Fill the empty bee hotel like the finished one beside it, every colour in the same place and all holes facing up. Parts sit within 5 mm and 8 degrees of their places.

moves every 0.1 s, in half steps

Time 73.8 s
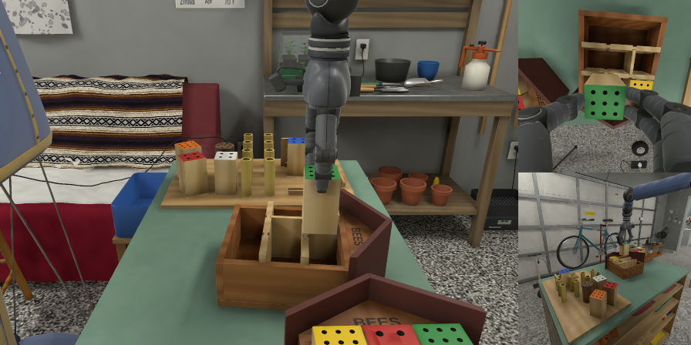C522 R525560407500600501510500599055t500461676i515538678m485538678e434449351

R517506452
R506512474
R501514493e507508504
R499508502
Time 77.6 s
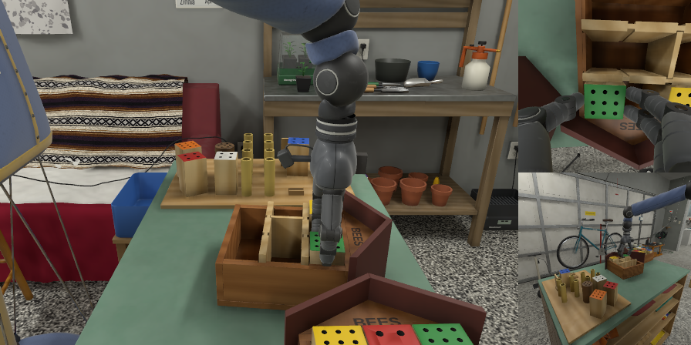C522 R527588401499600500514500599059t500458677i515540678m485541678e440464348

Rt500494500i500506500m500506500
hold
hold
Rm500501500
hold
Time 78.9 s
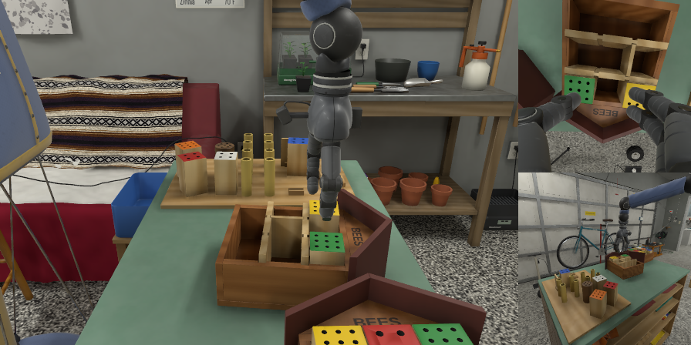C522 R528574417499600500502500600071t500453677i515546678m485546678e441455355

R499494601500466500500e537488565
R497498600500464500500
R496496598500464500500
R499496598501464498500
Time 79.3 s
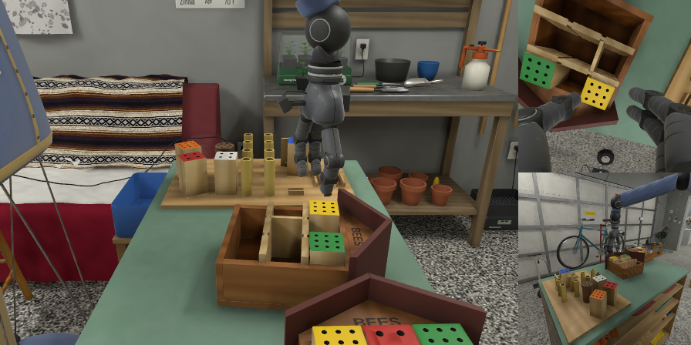C522 R528574438499600499475500597071t500453677i515546678m485546678e448452369

R499498598501464498500e531496565
R499498598500464500500e529492571
R497496600500464500500e528494573
R497496600501464498500e526498572
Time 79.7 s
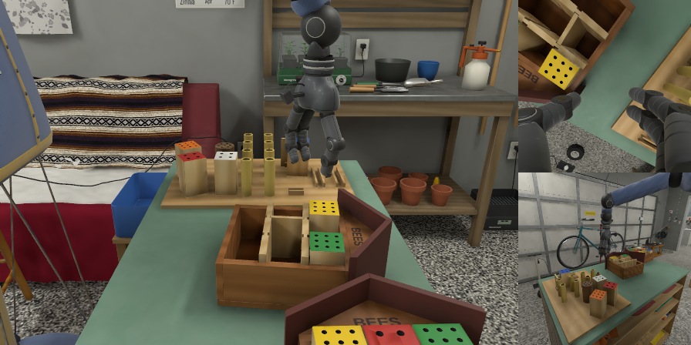C522 R528574459499600499450500586071t500453677i515546678m485546678e454450384

R499496598501464498500e525498573
R497496597500464500500e522498576
R497496597500464500500e521500580
R499498598501464498500e518500581
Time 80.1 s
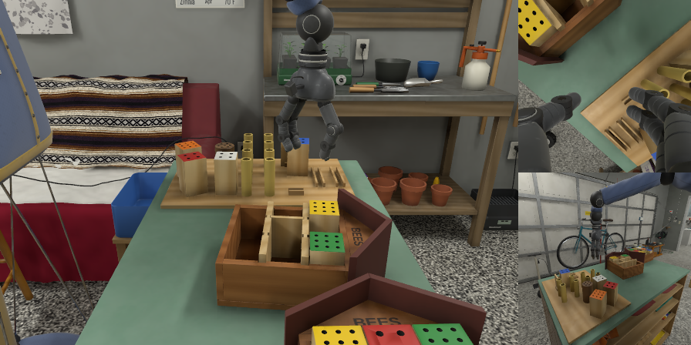C522 R528574480499600499428500569071t500453677i515546678m485546678e459448401

R499498598501464498500
R497496597500464500500
R499496598500464500500
R499498598501464498500e508502587
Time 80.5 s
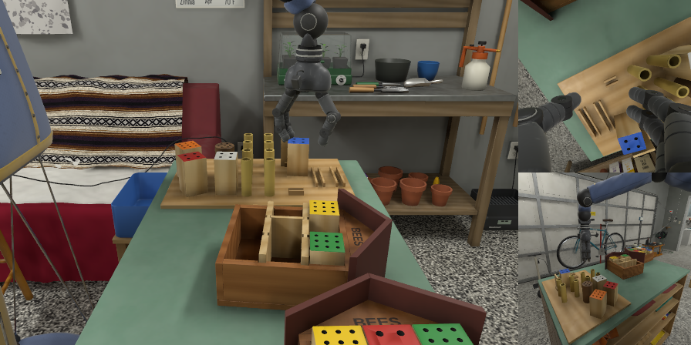C522 R528574499499600499413500550071t500453677i515546678m485546678e461448420

R499498598501464498500
R497496600501464498500
R497500600501466498500
R498504602500468500500
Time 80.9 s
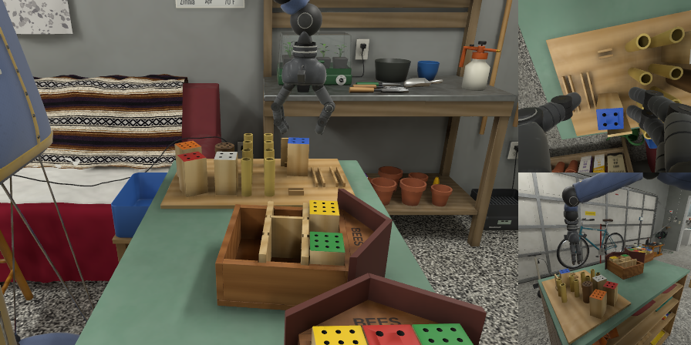C522 R529574523500600499403500522071t500453677i515546678m485546678e462448439

R498510595500476500500e498520592
R498520580501486498500e501526577
R498526553501494498500
R497526526
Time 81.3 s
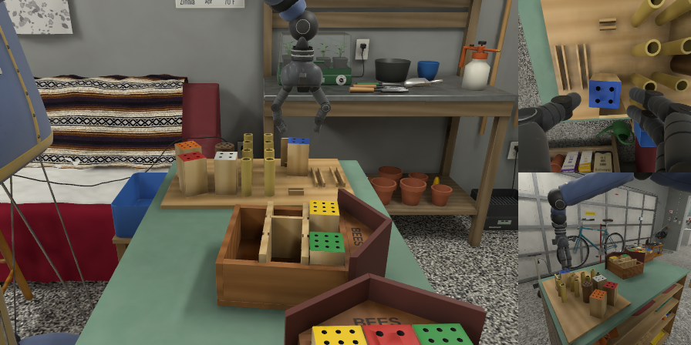C522 R529579538499600499401500513071t500453677i515546678m485546678e462452456

R499516507
hold
R497498500
hold
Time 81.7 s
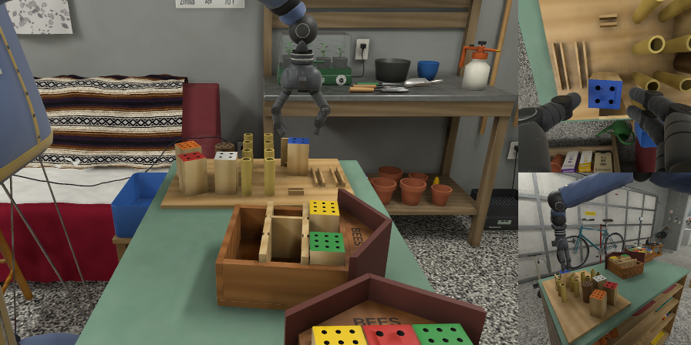C522 R529581538500600499401500513071t500453677i515546678m485546678e462454456

hold
R497506500
R497516500
R496526502
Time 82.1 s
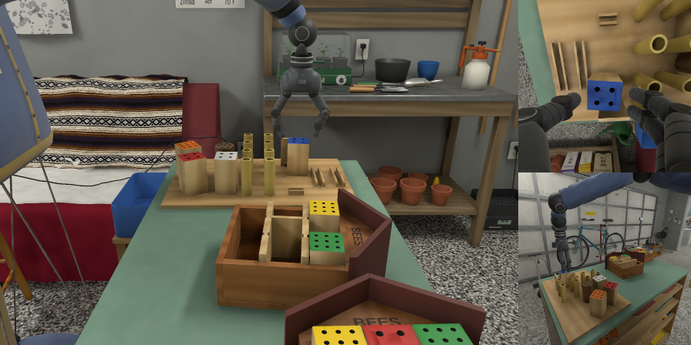C522 R529583538500600499401500513071t500453677i515546678m485546678e463455456

R496532502
R497528500
R497518500
R497508500
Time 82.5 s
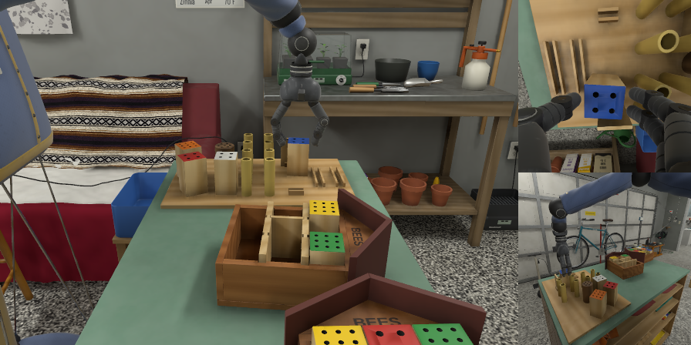C522 R528589538500600499401500513071t500453677i515546678m485546678e464459456

hold
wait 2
Rt500505500i500495500m500495500
hold
Rt500505500i500495500m500495500
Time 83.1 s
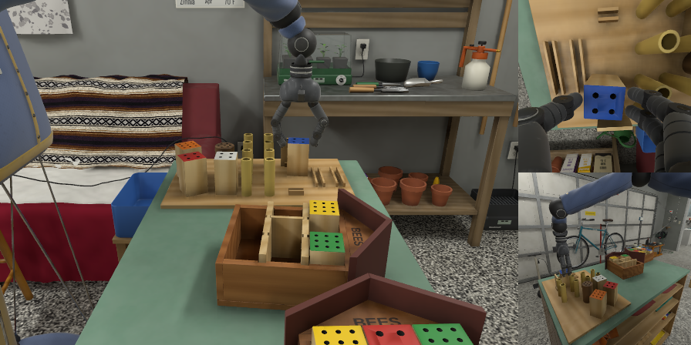C522 R528589538500600499401500513064t500456677i515542678m485543678e464459456

Rt500505500i500495500m500495500
Rt500505500i500495500m500495500
Rt500503499i500498499m500497499
Rt500515496i500489497m500489497
Rt500527492i500480495m500480495
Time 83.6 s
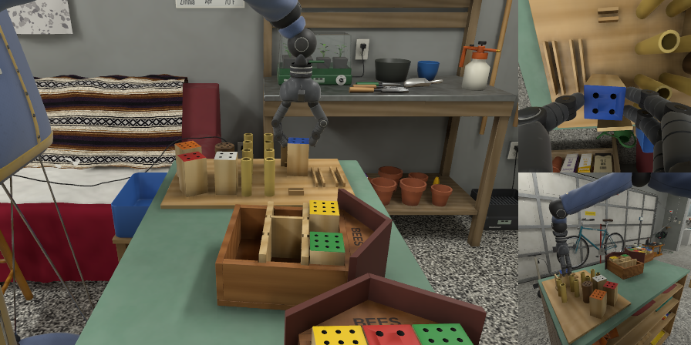C522 R528589538500600499401500513057t500459677i515539678m485539678e464459456

R497492503t500531490i500477494m500477494
R497482503i500476494m500476494
R499464502t500528492i500477495m500477495
R497442500t500527492i500478495m500478495
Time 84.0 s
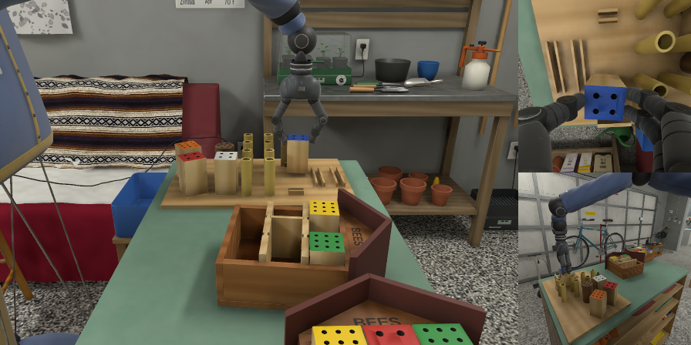C522 R528586538500600499401500513054t500461676i515538677m485538678e464457456

R495422493500506500500t500526492i500479495m500479495e484458492
R491406482500514500500t500525493e481450479
R486408467500522500500i500480495m500480495e484454463
R481426451500530500500i500480496e490466447
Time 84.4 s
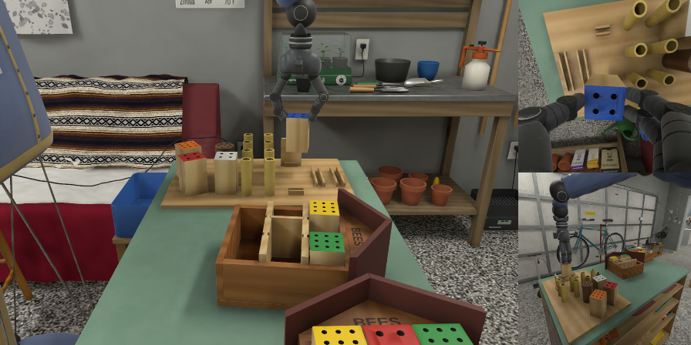C522 R527568534500600500403500522054t500461676i515538678m485538678e460446450

R479448438500536500500t500524494i500481496e496476434
R477468428499538502500m500481496
R474480426499536502500
R472490424499536502500
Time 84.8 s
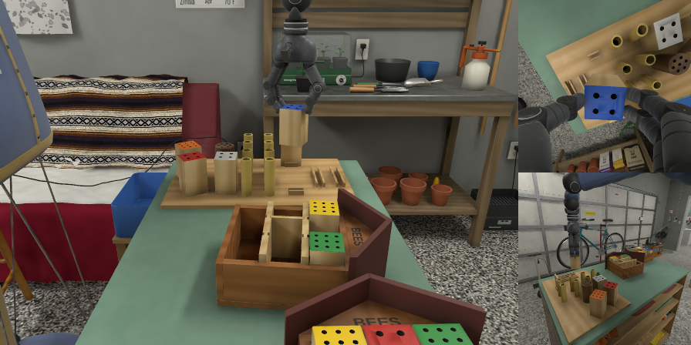C522 R522560519501600500412501548054t500461676i515538678m485538678e459441432

R472494424499536502500
R472498424499536502500t500523494i500482496m500482496e497504422
R474498426500536500500e495504422
R474496426500536500500t500522494e493508421
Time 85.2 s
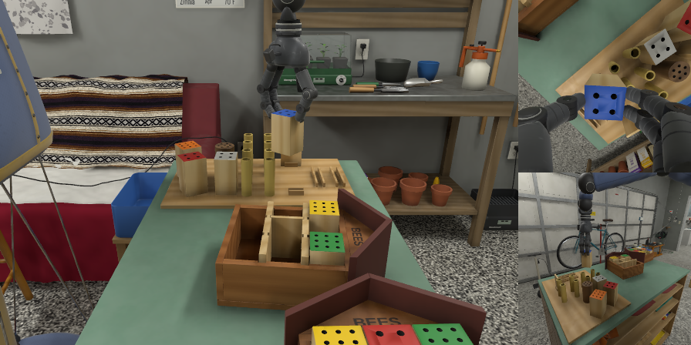C522 R517560502501600500429501570054t500461676i515538678m485538678e457441413

R472496424499536502500e492510423
R473498423499536502500e489510426
R472498424499536502500e485510425
R472498424499536502500e482510425
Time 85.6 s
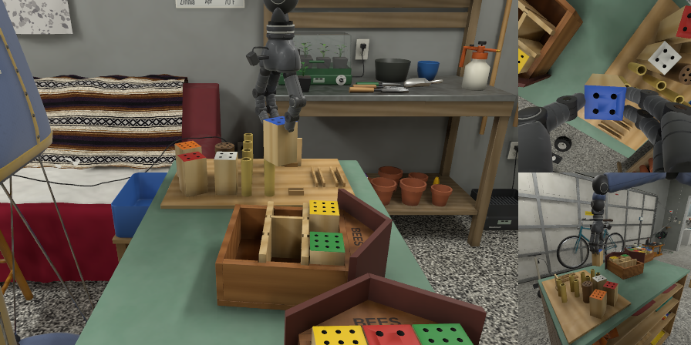C522 R512560487501600500447501585054t500461676i515538678m485538678e454442396

R474496426499536502500e480510424
R474496426499536502500e479512425
R472496424499536502500e476512425
R472496424500536500500e474514426
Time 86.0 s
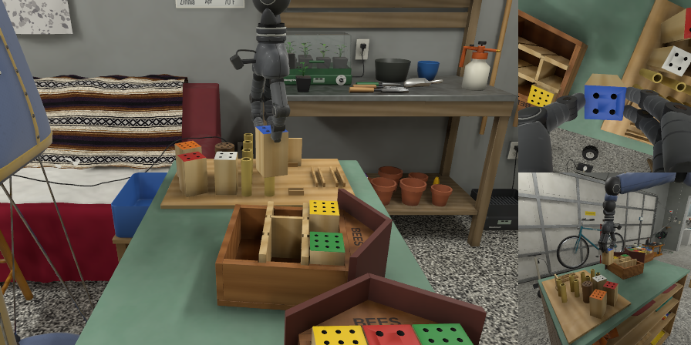C522 R505560468500600500476500597054t500461676i515538678m485538678e449444379

R475496424500536500500e469512427
R473496423499536502500e467506433
R472496424499534502500e457484443
R471498423499528502500e454484443
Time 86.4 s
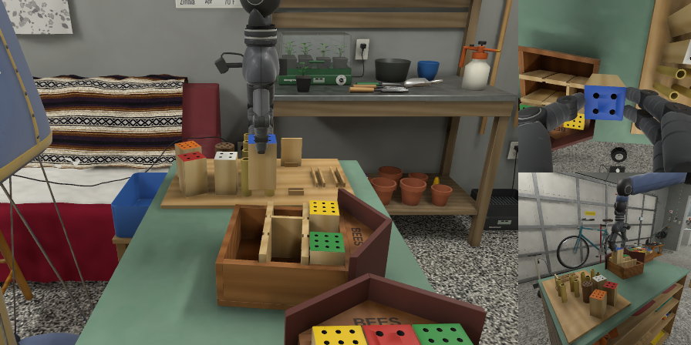C522 R501560453500600500500500600054t500461676i515538678m485538678e440443364

R474500428500518500500e459500443
R478506440500510500500e470512449
R485510459
R491516482
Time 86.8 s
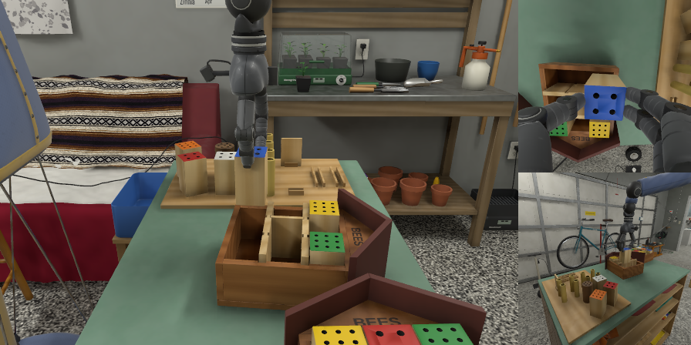C522 R496561438500600500512500599054t500461676i515538678m485538678e433444353

R497514497
hold
hold
hold
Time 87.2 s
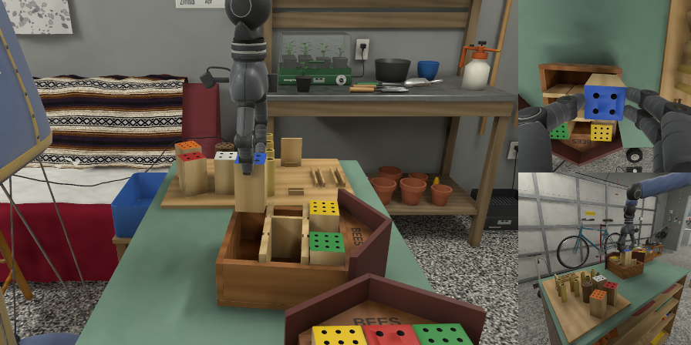C522 R495564436500600500512500599054t500461676i515538678m485538678e433445352

hold
R497500503
R497504503
R497506503
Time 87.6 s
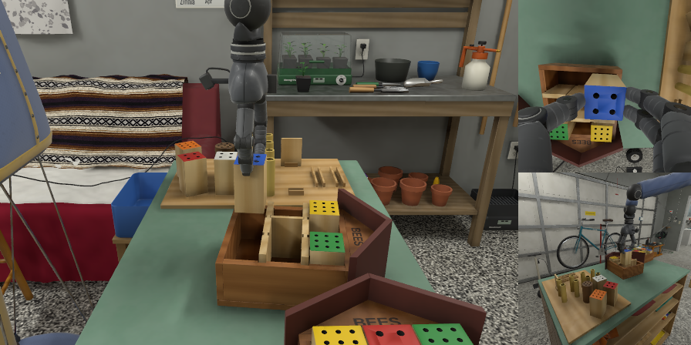C522 R495565436500600500512500599054t500461676i515538678m485538678e433446352

R499508502
R500512500
R503516500
R502516501
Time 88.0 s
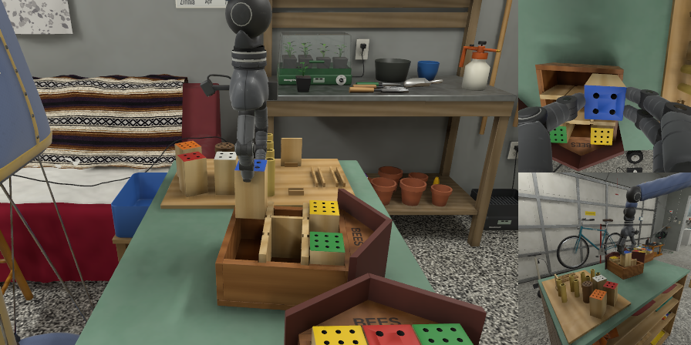C522 R496568436500600500512500599054t500461676i515538678m485538678e434448352

R499516502
R497522503e509514502
R497532503e512518502
R497540503e516526500
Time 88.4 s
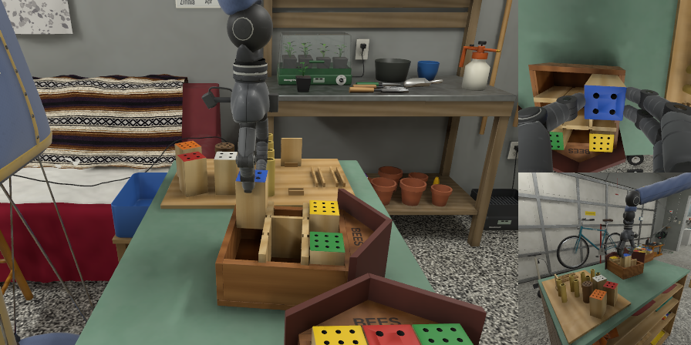C522 R496574436500600500512500599054t500461676i515538678m485538678e436450353

R497546503e517532499
R497548503e516532500
R496544502e514530499
R496532502e511524499
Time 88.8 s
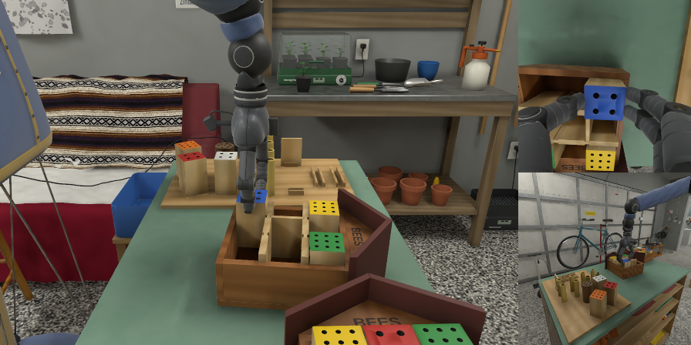C522 R496585436499600500512500599054t500461676i515538678m485538678e440456353

R497520503e507518498
R497508503e504512498
hold
hold
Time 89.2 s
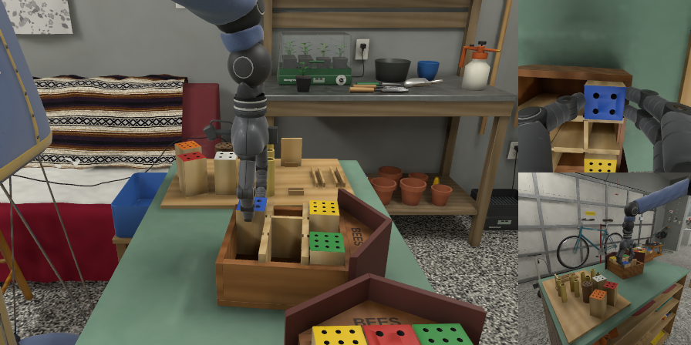C522 R496588436500600500512500599054t500461676i515538678m485538678e441458353

hold
R499498502t500517496i500486497m500486497
Rt500506499i500495499m500495499
Rt500499500i500501500m500501500
R497496503t500498500i500502500m500502500
Rt500497500i500503500m500503500
Ri500504500m500504500
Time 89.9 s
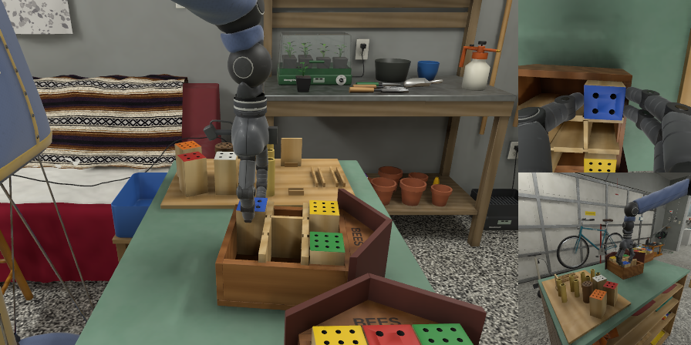C522 R496588436500600500512500599060t500458676i515540678m485540678e441458353

Rt500498500i500503500m500503500
hold
hold
R497488500
R497476503t500499500
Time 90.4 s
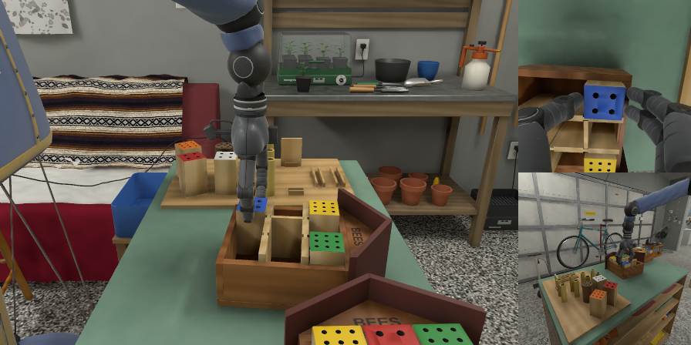C522 R496588436500600500512500599064t500456676i515543678m485543678e440458353

R499456507
R500442518
R508444546e509470536
R517454577e527472562
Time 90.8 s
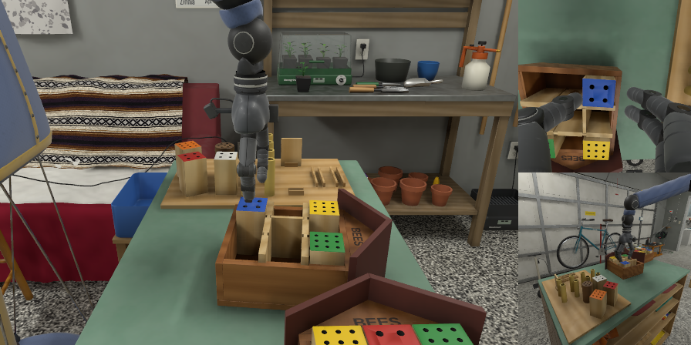C522 R497577441500600500512500599065t500455676i515543678m485543678e440452356

R523472595499498502500e542484577
R523488600e547496581
R522498602500496500500e547504584
R520498600e543506583
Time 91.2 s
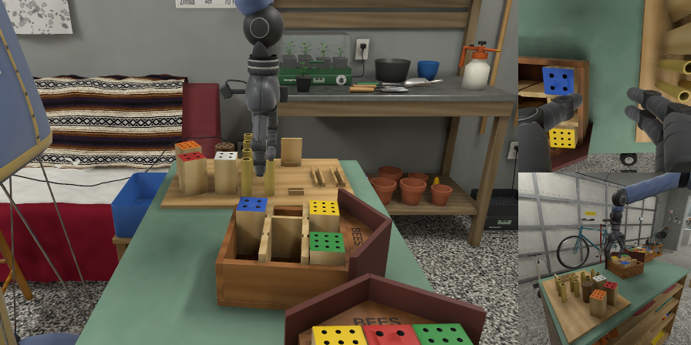C522 R501574459499600500511501599065t500455676i515543678m485543678e449449374

R522496602501498498500e540506583
R522496602501496498500e537508586
R522498602e535510589
R522498602501498498500e530510588
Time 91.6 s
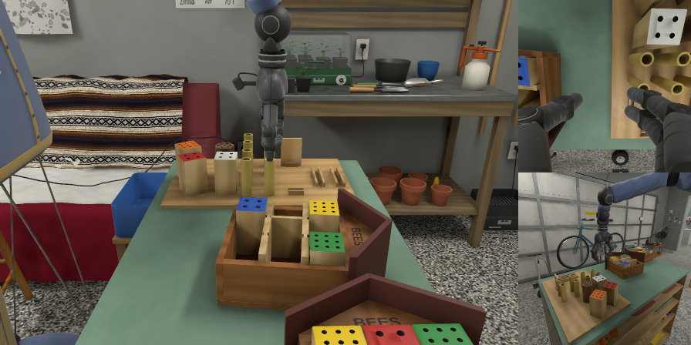C522 R507574483499600499508501600065t500455676i515543678m485543678e457450394

R522498602501496498500e528512591
R522498602e525514591
R522498602e523514595
R522496602501498498500
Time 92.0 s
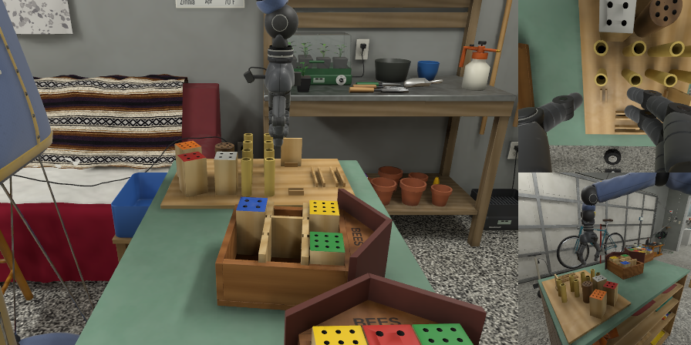C522 R512574503499600500506500600065t500455676i515543678m485543678e463451415

R522496602501496498500
R522498602500496500500
R522498602501496498500e505516606
R522498602
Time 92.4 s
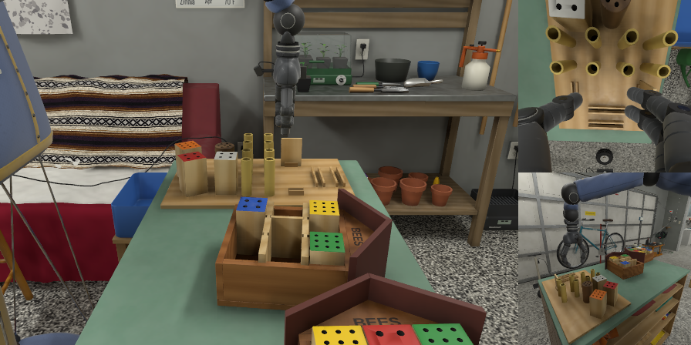C522 R518574527498600500503500600065t500455676i515543678m485543678e465454437

R522500602500498497500
R520506598
R517518582501498498500
R512526560501498498500
